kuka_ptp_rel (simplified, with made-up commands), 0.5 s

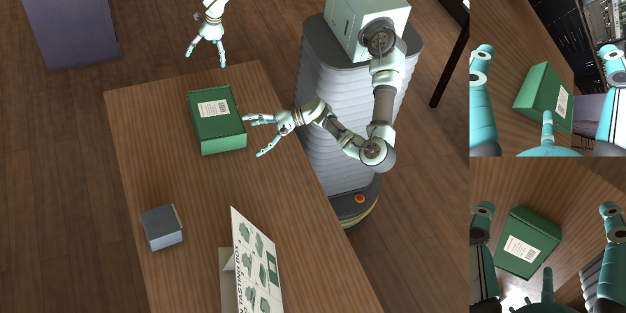R joints 112 32 -127 100 -101 70 44, 544 -195 214, 14 0 -99, -99 4 -14, 142, tips 0 -82 147, 71 41 147, -71 41 146. L joints 46 61 -84 137 3 -77 -70, 494 217 188, 92 -18 -35, 34 -7 94, 142, tips 0 82 147, 71 -41 146, -71 -41 146. Torso joints 417. Base. Camera 906 1322 1586, -18 -58 -80, -96 29 1

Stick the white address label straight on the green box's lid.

R: PTP_REL {A1 0.47, A2 5.68, A3 2.12, A4 3.51, A5 -3.29, A6 3.95, A7 -2.37}
L: PTP_REL {A1 0.08, A2 -0.04, A3 0.02, A4 -0.08, A5 0.11, A6 0.06, A7 -0.04}
